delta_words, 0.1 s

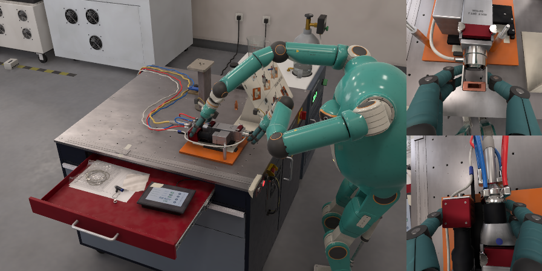R -59 1124 1827, -45 89 8, 43 14 89, 102, tips 0 -59 146, 12 61 147, -12 58 147. L 189 1127 1752, -51 83 24, 41 -1 91, 31, tips 0 24 145, 12 -24 146, -12 -23 146. Base. Camera 2002, -2 54 84, 100 3 0

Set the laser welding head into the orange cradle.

R right 7 near 1 tipaway 1 tipleft 2 close 15t500527500i500475501m500479500 L right 6 down 15 near 1 tipaway 1 tipleft 2 close 15t500478491i500519493m500518494 B500500500
